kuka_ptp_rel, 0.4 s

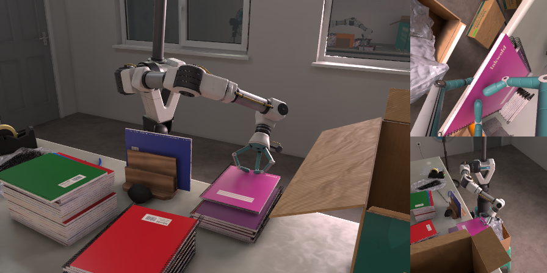R joints 109 6 -120 70 -99 97 -46, 652 -116 825, 20 -64 -74, 23 -71 67, 19, tips 0 -16 200, 14 8 146, -14 7 146. Torso joints 251. Base. Camera 1313 -1099 1464, -62 69 -36, 74 67 1

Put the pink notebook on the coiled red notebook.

GRIP(8.5)
SET_thumb({thumb_x 0.0, thumb_y 19.6, thumb_z -6.5})
